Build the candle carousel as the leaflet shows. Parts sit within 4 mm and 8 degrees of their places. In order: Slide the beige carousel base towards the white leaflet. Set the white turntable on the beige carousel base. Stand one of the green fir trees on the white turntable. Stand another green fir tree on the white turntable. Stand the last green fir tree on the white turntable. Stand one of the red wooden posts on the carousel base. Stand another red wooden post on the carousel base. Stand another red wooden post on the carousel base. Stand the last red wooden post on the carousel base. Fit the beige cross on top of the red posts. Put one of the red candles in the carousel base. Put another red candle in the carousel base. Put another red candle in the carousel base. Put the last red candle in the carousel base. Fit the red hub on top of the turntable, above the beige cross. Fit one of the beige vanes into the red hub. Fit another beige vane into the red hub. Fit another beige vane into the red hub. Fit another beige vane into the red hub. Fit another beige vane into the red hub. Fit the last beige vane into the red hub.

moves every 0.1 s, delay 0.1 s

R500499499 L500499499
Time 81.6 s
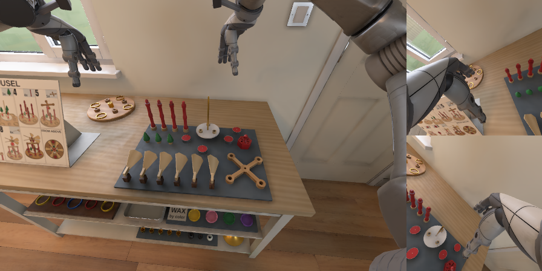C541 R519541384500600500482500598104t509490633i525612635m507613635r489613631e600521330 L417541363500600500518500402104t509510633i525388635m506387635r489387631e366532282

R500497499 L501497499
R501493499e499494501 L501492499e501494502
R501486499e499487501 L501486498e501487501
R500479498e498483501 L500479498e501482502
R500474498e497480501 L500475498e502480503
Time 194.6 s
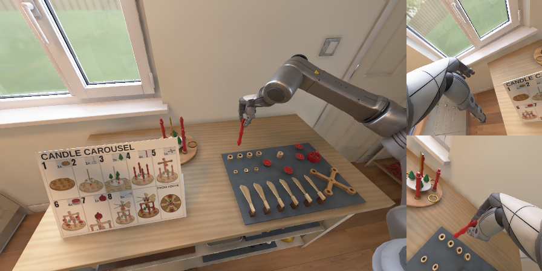C541 R539595381499600504467496594006t516536634i517566635m507549568r488547560e625561317 L366541307500600500543500410104t509510633i525388635m506387635r489387631e363509197

R447500493500493500500t501510497
R447501494500493501500t501510497
R448502494500494501500t501510497
R448502494501494500500t501510497
R448502495501493500500t501510497e456508520
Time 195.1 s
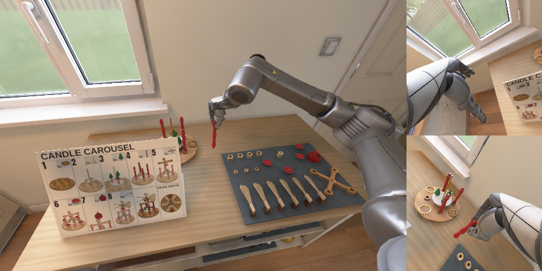C541 R510596377499600503455496589006t516536634i517566635m507549568r488547560e605565332 L366541307500600500543500410104t509510633i525388635m506387635r489387631e363509197

R449503496500494501500
R449505498500494501500
R449506501501493501500
R450507504501494501500
R452509507501494501500e455507507
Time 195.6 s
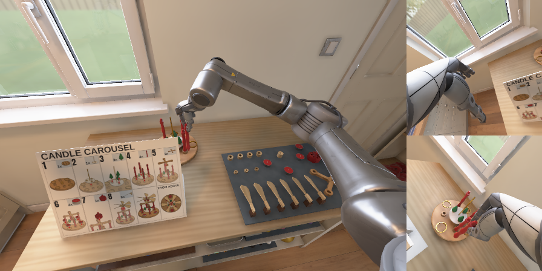C541 R483598376499600503446497584006t516536634i517566635m507549568r488547560e580567341 L366541307500600500543500410104t509510633i525388635m506387635r489387631e363509197

R456511508500494501500e459509504
R462511509501495501500e463507502
R470511508501496501500
R478509506
R487507504501499501500
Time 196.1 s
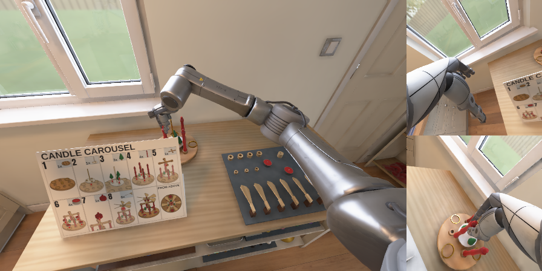C541 R457605380498600503436497577006t516536634i517566635m507549568r488547560e559570343 L367541307501600500543500410104t509510633i525388635m506387635r489387631e363509196

R494505502501499501500
R499503500
hold
hold
hold
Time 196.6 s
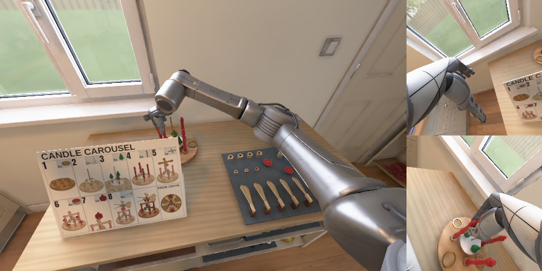C541 R453608381498600503435496576006t516536634i517566635m507549568r488547560e556571343 L367541307501600500543500410104t509510633i525388635m506387635r489387631e363509196

hold
hold
hold
R502498499
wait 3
R501500500
R501501500
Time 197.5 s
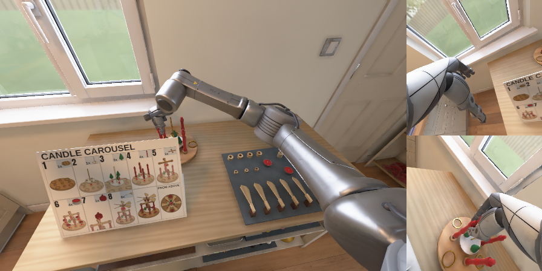C541 R453608381497600504436496576006t516536634i517566635m507549568r488547560e556571343 L367541307501600500543500410104t509510633i525388635m506387635r489387631e363509196

R502503499
R502505499
R502506499
R501507499
R501506499
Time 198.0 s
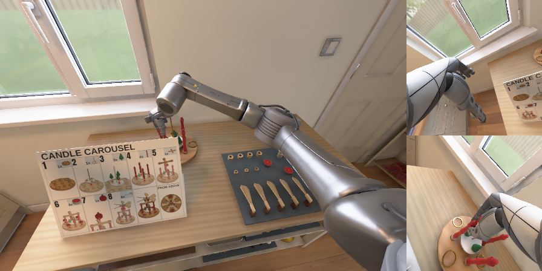C541 R453610381497600504436496576006t516536634i517566635m507549568r488547560e556572342 L367541307501600500543500410104t509510633i525388635m506387635r489387631e363509196

R501505499
R501504499
R502502498
R502500499
R501499499
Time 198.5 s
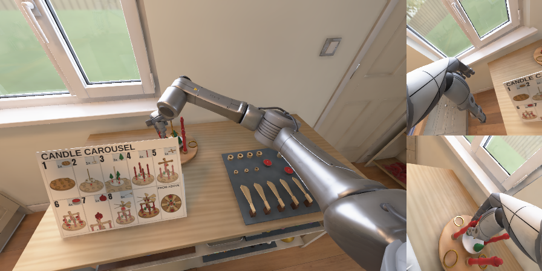C541 R453613381497600504435496576006t516536634i517566635m507549568r488547560e556574342 L367541307501600500543500410104t509510633i525388635m506387635r489387631e363509196

hold
R501499499
Rt501508498i501493498
Rt500503499i500498499
Rt500499500i500501500
hold
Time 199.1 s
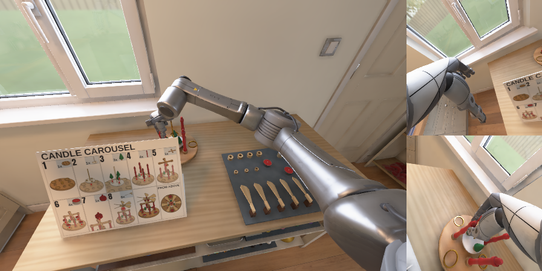C541 R453613381497600504435496576006t516536634i517567635m507549568r488547560e556574342 L367541307501600500543500410104t509510633i525388635m506387635r489387631e363509196

Rt500499500
Rt500499500i500501500
Rt500497500i500503500
Rt499497500i500504500
Rt500496500i500502500m500499503r500499503
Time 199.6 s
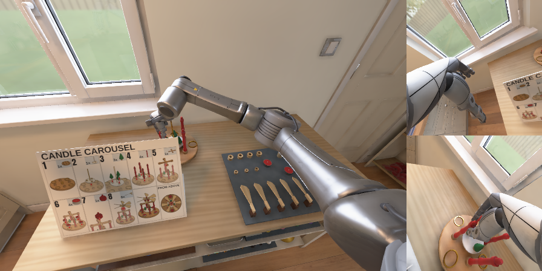C541 R453613381497600504436496576010t516533634i517569635m507549568r488547560e556574342 L367541307501600500543500410104t509510633i525388635m506387635r489387631e363509196

Rm500498507r500499505
R501498499t500498500i500501500m500498508r500499506
R501495499i499501500m500500504r500499506
R501490499m499500502r501499505
R501482499t500499500m499500502r501498504
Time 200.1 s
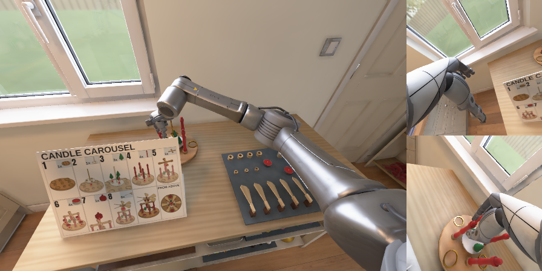C541 R453613381497600504435496576014t515530634i517572635m507546575r489546566e556574342 L367541307501600500543500410104t509510633i525388635m506387635r489387631e363509196

R502475499m500499503e498491502
R505472498500501500500m500500502
R511472498500502500500m500500502
R523479498499505500500m500501502
R535489497499509501500
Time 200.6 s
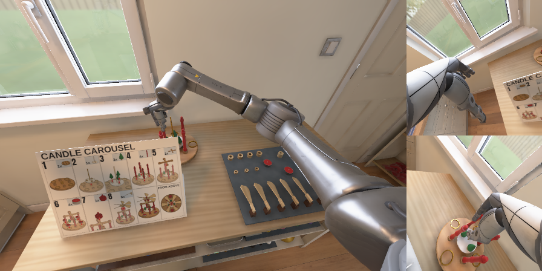C541 R455600381497600504437495577015t515529634i516573635m507546578r490544571e558567344 L367541307501600500543500410104t509510633i525388635m506387635r489387631e363509197

R545499498499512501500
R552507499499514502500e539508494
R555511499499515502500e541512491
R555512498498515501500e541510489
R555512498498515501500e541507487
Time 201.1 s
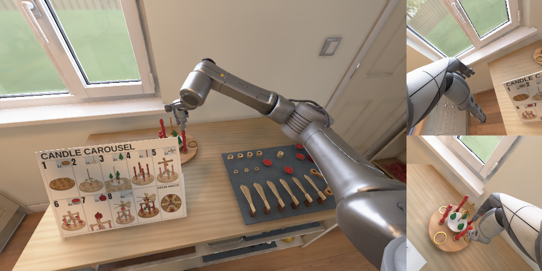C541 R479600381495600503456495589015t515529634i516573635m507547580r490544571e578569341 L367540307501600500543500410104t509510633i525388635m506387635r489387631e363509197

R555512499499515501500e540507485
R555512499499516502500e539507483
R555512499499516502500e539506481
R555512499499515501500e539504479
R555512499500515501500e536502478
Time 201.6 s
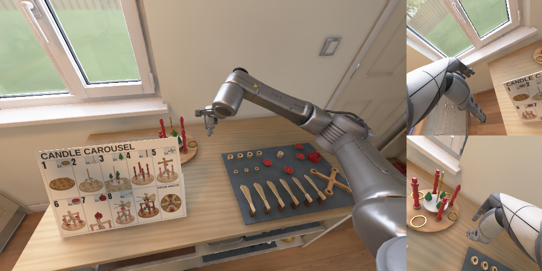C541 R508606381492600503483495599015t515529634i516573635m507547580r490544571e601572333 L366540307501600500543500410104t509510633i525388635m506387635r489387631e363509197

R554512499500516502500e536502476
R554511498500516502500e533502475
R554511498500515501500
R554511498500515501500
R553511497500516502500
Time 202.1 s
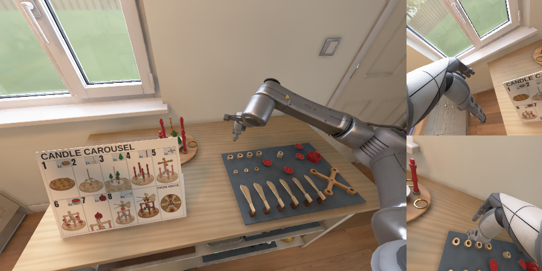C541 R537613381489599506513495599015t515529634i516573635m507547580r490544571e621573319 L366541307501600500543500410104t509510633i525388635m506387635r489387631e363509197

R553510495500516502500
R552509490501517502500
R552508485501518502500
R551507481501519501500
R550506479501520501500
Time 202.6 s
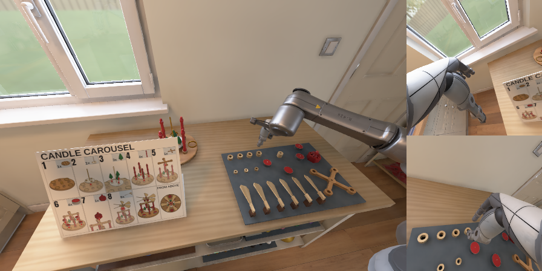C541 R566619378487599511543496590015t515529634i516573635m507547580r490544571e636568303 L366541307501600500543500410104t509510633i525388635m506387635r489387631e363509197

R550507479501520502500
R549507479501519502500e516486471
R550507479502520501500
R550506479502520501500
R550506479502520501500
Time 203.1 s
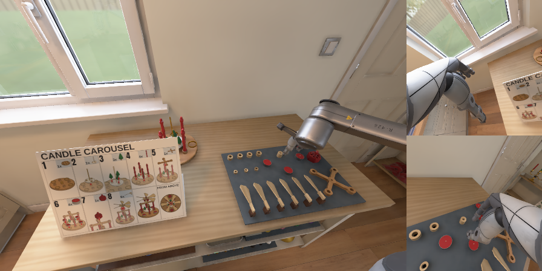C541 R594623368489598518573496568015t515529634i516573635m507547580r490544571e647559286 L366541307501600500543500410104t509510633i525388635m506387635r489387631e362509197

R549506479502519501500
R549506479502519501500
R549507479502520501500
R547510478502520500500
R543513477502519500500
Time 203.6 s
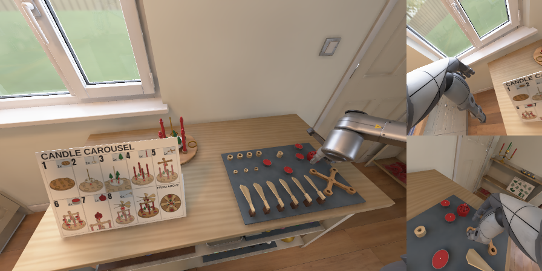C541 R621627357494596526593496536015t515529634i516573635m507547580r490544571e651545274 L366541307501600500543500410104t509510633i525388635m506387635r489387631e362509197

R535517479502517500500
R525519482501513500500
R514515488500508499500
R506510494500504499500
R502505497
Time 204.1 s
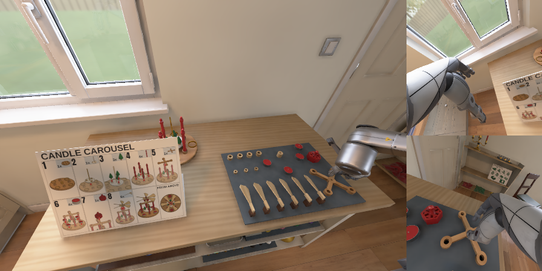C541 R638636348501596529599496510015t515529634i516573635m507547580r490544571e652543270 L366541307500600500543500410104t509510633i525388635m506387635r489387631e362509197

hold
hold
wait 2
R499499499
R498499499
hold
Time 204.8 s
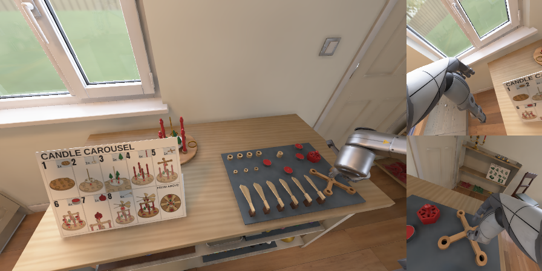C541 R639637347502596529600496508015t515529634i516573635m507547580r490544571e652544270 L366541307500600500543500410104t509510633i525388635m506387635r489387631e362509197

R499499500
hold
R500499499
Rt500497500i500503500
R500501499t499494500i500506500
R500505498
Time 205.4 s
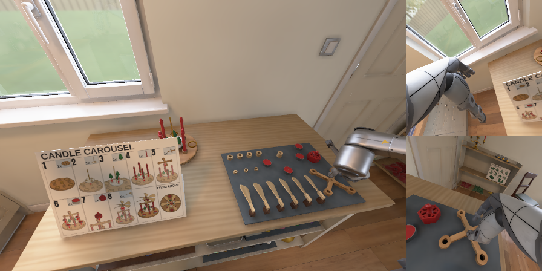C541 R638637348502596529600496508016t515528634i516574635m507547580r490544571e652544270 L366541307500600500543500410104t509510633i525388635m506387635r489387631e362509197

R500510498
R500513498
R500514498500501500500
R500512498
R500507498
